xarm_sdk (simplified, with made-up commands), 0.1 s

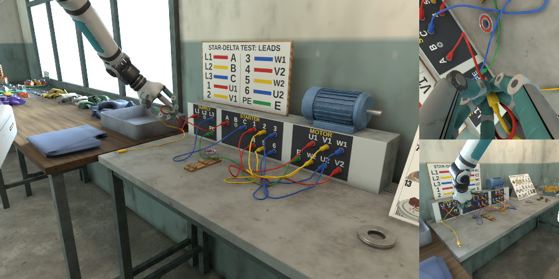R 633 390 149, 69 -11 -72, -11 96 -25, 8, tips 0 -9 141, 10 -3 146, 10 9 144, -10 9 144, -10 -3 146. Camera 290 -667 403, 40 86 -31, 91 -42 -1
arm.set_servo_cartesian([632.6, 389.6, 149.2, -160.9, 40.4, -161.1])
arm.set_gripper_position(43)
arm.move_thumb(0.0, -8.7, 141.5)
arm.move_index(10.4, -2.9, 145.5)
arm.move_middle(10.3, 9.4, 143.9)
arm.move_ring(-9.9, 9.1, 143.7)
arm.move_little(-9.8, -2.9, 145.7)

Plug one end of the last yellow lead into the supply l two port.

arm.set_servo_cartesian([652.3, 402.3, 142.9, -142.6, 36.7, -130.5])
arm.set_gripper_position(52)
arm.move_thumb(0.0, 5.6, 131.4)
arm.move_index(-22.1, 7.0, 117.8)
arm.move_middle(-9.3, -12.6, 121.3)
arm.move_ring(9.9, -13.2, 121.0)
arm.move_little(23.8, 7.1, 116.9)
